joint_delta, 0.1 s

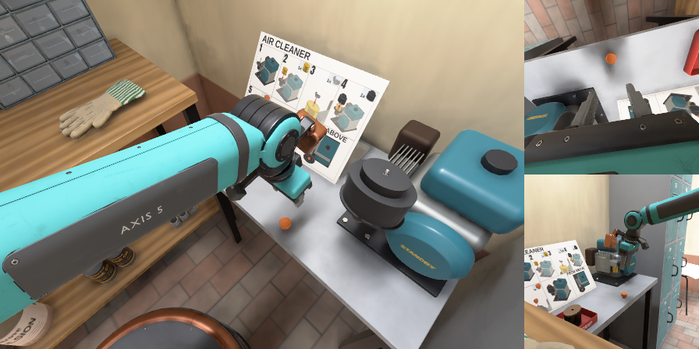R joints 7 -10 118 -1 60 3, 585 -62 890, 22 -4 -98, 16 99 0, 50. Camera 336 -225 1363, 44 40 -80, 59 -81 -8

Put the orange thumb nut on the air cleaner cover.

R496553527507506502500
